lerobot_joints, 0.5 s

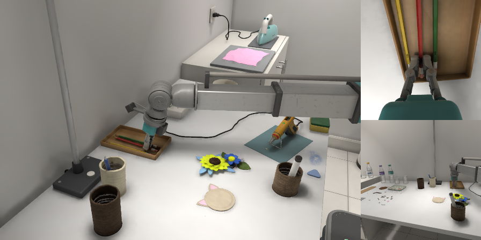R joints -22 199 199 -6 -76 25, 918 321 24, 26 -1 -97, -5 -100 -1, 6. Torso joints 454. Camera 476 1090 612, 34 -80 -49, -91 -40 2
{"j1.pos": -21.5, "j2.pos": 199.2, "j3.pos": 199.2, "j4.pos": -6.0, "j5.pos": -76.3, "j6.pos": 25.3, "grip.pos": 8, "t1.pos": 453.5}

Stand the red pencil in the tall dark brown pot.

{"j1.pos": -21.5, "j2.pos": 199.1, "j3.pos": 199.2, "j4.pos": -6.0, "j5.pos": -76.3, "j6.pos": 25.3, "grip.pos": 0, "t1.pos": 486.8}
